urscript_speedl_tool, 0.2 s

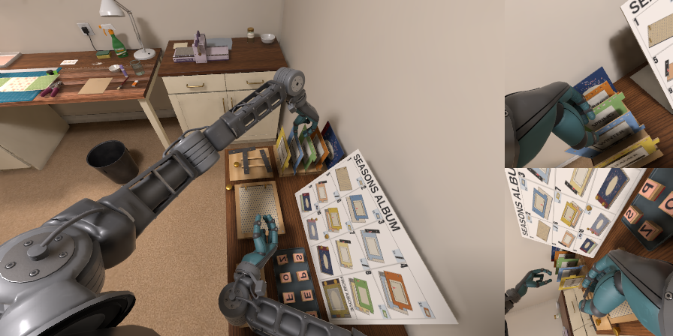R 33 565 212, -8 -23 97, 71 67 21, 22, tips 15 29 125, 24 65 125, 6 65 125, -10 40 66. L 189 531 544, -13 99 -1, -99 -13 -11, 22, tips 15 -28 125, 23 -65 125, 6 -65 125, -10 -40 66. Base. Head 48 55. Camera 687, 0 82 58, 100 0 0

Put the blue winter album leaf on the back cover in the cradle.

speedl(in_tool([0.000, 0.000, 0.000, 0.00, 0.00, 0.00]), a=5) # right
rq_move(197) # right
set_thumb([0.000, 0.000, 0.000]) # right
set_index([0.000, 0.000, 0.000]) # right
set_middle([0.000, 0.000, 0.000]) # right
set_ring([0.000, 0.000, 0.000]) # right
speedl(in_tool([-0.011, -0.018, 0.118, 0.00, -0.01, 0.04]), a=5) # left
rq_move(197) # left
set_thumb([0.000, 0.000, 0.000]) # left
set_index([0.000, 0.000, 0.000]) # left
set_middle([0.000, 0.000, 0.000]) # left
set_ring([0.000, 0.000, 0.000]) # left
set_base([0.000, 0.000, 0.00])
set_head([0.00, 0.00])
